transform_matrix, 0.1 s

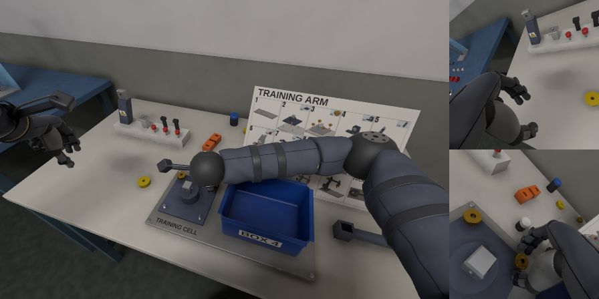R 478 52 41, 0 0 -100, 100 -8 0, 35, tips 15 22 124, 24 72 126, 7 72 125, -10 40 64, -21 39 58. L 430 380 203, 0 0 -100, -91 -42 0, 38, tips 15 -20 124, 24 -73 125, 6 -73 125, -10 -40 66, -22 -39 60. Base. Head 2 44. Camera 132 3 524, 71 3 -70, 4 -100 0
right matrix: 0.081 0.997 0.005 0.478 0.997 -0.081 -0.002 0.052 -0.002 0.005 -1.000 0.041; gripper: 0.035; thumb: 0.015 0.022 0.124; index: 0.024 0.072 0.126; middle: 0.007 0.072 0.125; ring: -0.010 0.040 0.064; little: -0.021 0.039 0.058
left matrix: 0.422 -0.907 0.005 0.430 -0.907 -0.422 0.000 0.380 0.002 -0.004 -1.000 0.203; gripper: 0.038; thumb: 0.015 -0.020 0.124; index: 0.024 -0.073 0.125; middle: 0.006 -0.073 0.125; ring: -0.010 -0.040 0.066; little: -0.022 -0.039 0.060
base: 0.000 0.000 0.000
head: 0.036 0.773

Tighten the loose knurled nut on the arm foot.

right matrix: -0.169 0.986 -0.003 0.478 0.986 0.169 -0.003 0.051 -0.002 -0.003 -1.000 0.041; index: 0.023 0.072 0.126; ring: -0.010 0.041 0.065; little: -0.021 0.039 0.059
left matrix: 0.422 -0.907 0.005 0.430 -0.907 -0.422 0.000 0.379 0.002 -0.004 -1.000 0.203; index: 0.024 -0.072 0.125; middle: 0.006 -0.074 0.125; little: -0.021 -0.039 0.059
